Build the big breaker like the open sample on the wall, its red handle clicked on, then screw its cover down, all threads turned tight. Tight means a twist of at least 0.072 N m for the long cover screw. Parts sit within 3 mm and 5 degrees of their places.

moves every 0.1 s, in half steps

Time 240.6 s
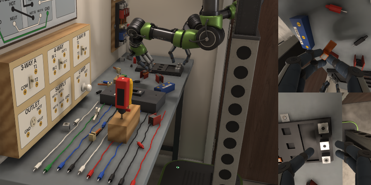C522 R561642727500600504597501475046t500468645i512531647m488531646e655554744 L517635670550586508439528574001t500511646i512488646m488498644e578580612

L512510672514546503500
L515510673509544504500
L515510673505540501500
L516510672503538501500
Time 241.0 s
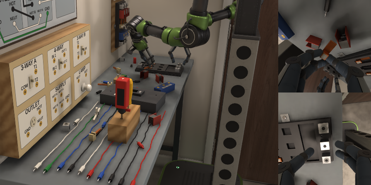C522 R561642727500600504597501475046t500468645i512531647m488531646e655554744 L519637697550587499460524588001t500511646i512488646m488498644e563580620

L516514672499534498500
L516518672495532499500
L518524666495528499500
L516532656495526499500
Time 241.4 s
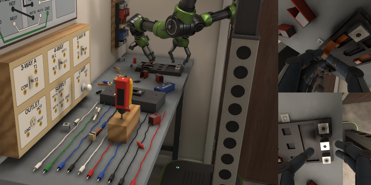C522 R561642727500600504597501475046t500468645i512531647m488531646e655554744 L522641725549586487477527593001t500511646i512488646m488498644e548576642

L514540617495518499500
L509544578497512499500
L505532536
hold
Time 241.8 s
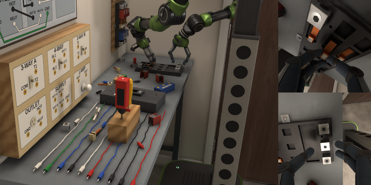C522 R561642727500600503597501475046t500468645i512531647m488531646e655554744 L524647738549585481485530594001t500511646i512488646m488498644e541566660

L501504502
hold
hold
hold
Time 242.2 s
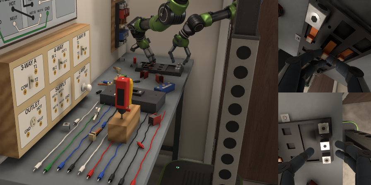C522 R561642727500600503597501475046t500468645i512531647m488531646e655554744 L524648738549585482484529594001t500511646i512488646m488498644e540566661

hold
hold
R501500495 L500498496
hold
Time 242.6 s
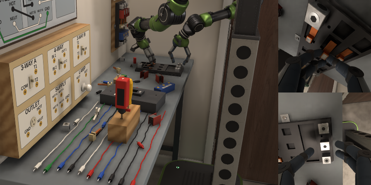C522 R561642727500600503597501475046t500468645i512531647m488531646e655554744 L524648738549585482484529594001t500511646i512488646m488498644e541566661

L500498496
hold
hold
L501498495503498501500
hold
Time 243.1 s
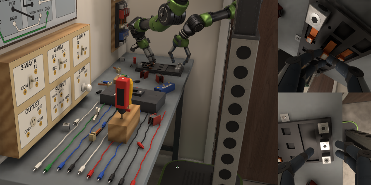C522 R561642727500600503597501475046t500468645i512531647m488531646e655555745 L524648737549585482484529594001t500511646i512488646m488498644e541566660

R501498497 L500498493505498501500
L501498495505498501500i500510496m500501499
L501502495
L501506497
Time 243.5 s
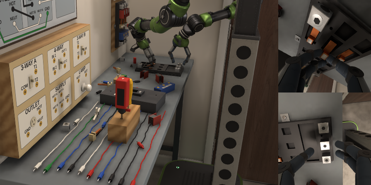C522 R561642726500600503597501475046t500468645i512531647m488531646e655555745 L524648737548586485482526595001t500511646i512488647m488498644e542568658

L502508499
L502510499
L500506500
L497502499
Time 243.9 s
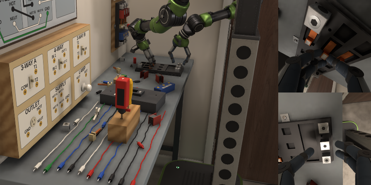C522 R561642727500600503597501475046t500468645i512531647m488531646e655555745 L524649737549586485483526595001t500511646i512488647m488498644e541567659

L495500499
hold
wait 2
L499500498t500495498i500508497
Lt500498499i500503499
